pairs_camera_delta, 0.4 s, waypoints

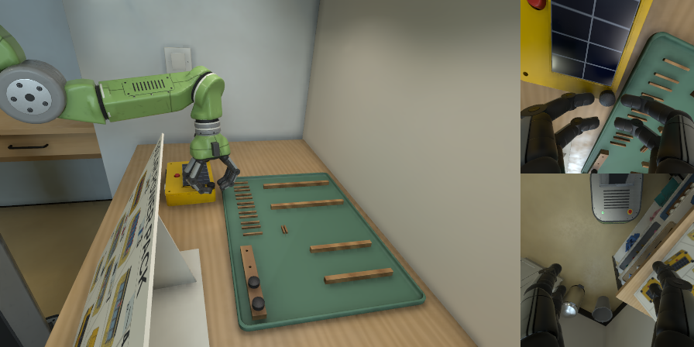R -457 111 125, -5 87 49, 68 -33 66, 126, tips 18 -74 147, 18 74 147, -18 74 147, -18 -74 147. L -119 43 719, 3 93 36, 87 -20 45, 33, tips 18 24 131, 18 -24 131, -18 -18 130, -18 18 130. Base. Camera 1237, 5 -87 -49

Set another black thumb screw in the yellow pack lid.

R: position x=+0 y=+0 z=+0 rotation rx=+0.0 ry=+0.0 rz=+0.0 ring ring_x=+0 ring_y=+0 ring_z=+0 | L: position x=+0 y=-2 z=-1 grip=-3 thumb thumb_x=+1 thumb_y=-2 thumb_z=-1 index index_x=+0 index_y=+1 index_z=+0 middle middle_x=+0 middle_y=-4 middle_z=+0 ring ring_x=+0 ring_y=+4 ring_z=+0 | base forward=+0 left=+0 turn_left=+0.0
